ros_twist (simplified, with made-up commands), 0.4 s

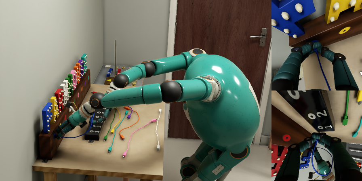R 593 324 928, 48 54 -69, -86 44 -26, 0, tips 0 -9 145, 12 -5 141, -12 11 146. L 704 493 945, 71 2 -70, -30 -90 -32, 0, tips 0 8 144, 12 2 142, -12 -13 148. Base. Camera 277 1858 1744, 7 -92 -39, -100 -9 3

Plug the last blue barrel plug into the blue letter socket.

right_twist: {linear: {x: 0.000, y: 0.000, z: 0.000}, angular: {x: 0.00, y: 0.00, z: 0.00}}
right_gripper: {position: 0.000}
right_thumb: {thumb_x: 0.000, thumb_y: 0.000, thumb_z: 0.000}
right_index: {index_x: 0.000, index_y: 0.000, index_z: 0.000}
right_middle: {middle_x: 0.000, middle_y: 0.000, middle_z: 0.000}
left_twist: {linear: {x: 0.001, y: 0.002, z: 0.004}, angular: {x: 0.00, y: 0.00, z: 0.00}}
left_gripper: {position: 0.013}
left_thumb: {thumb_x: 0.000, thumb_y: 0.054, thumb_z: 0.015}
left_index: {index_x: 0.000, index_y: -0.034, index_z: 0.003}
left_middle: {middle_x: 0.000, middle_y: -0.066, middle_z: 0.017}
cmd_vel: {linear: {x: 0.000, y: 0.000}, angular: {z: 0.000}}
